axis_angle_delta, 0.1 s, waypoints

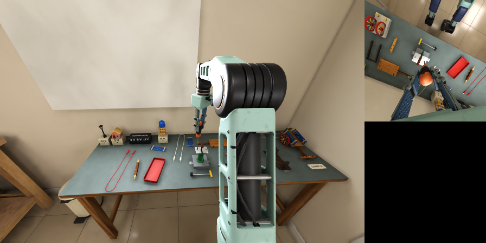R 541 -76 302, -1 2 -100, -56 83 2, 32. Base. Camera 9 119 667, 84 -16 -51, -18 -98 0

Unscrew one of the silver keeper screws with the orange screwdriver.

position: 0.0 0.0 -1.0; rotation: -0.01 -0.16 0.99 1.0; gripper: 0.0
base: 0.0 0.0 0.0
